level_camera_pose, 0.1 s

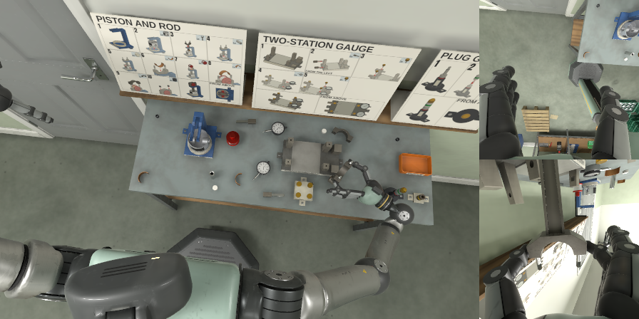R 377 1145 267, -78 5 62, -62 -2 -78, 79, tips 0 -52 145, 23 79 145, 0 45 147, -23 86 142. L -577 797 343, 0 100 0, 99 0 -12, 126, tips 0 76 145, 23 -74 147, 0 -74 147, -23 -74 147. Base. Camera 1307, 0 96 27, 100 0 0
R594786317422505562438498422079t500500500i500500500m500500500r500500500 L356699336500600500599500488126t500500500i500500500m500500500r500500500 B500500500

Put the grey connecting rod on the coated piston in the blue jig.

R590784315415492552448499415064t500531497i500499500m500456488r500503497
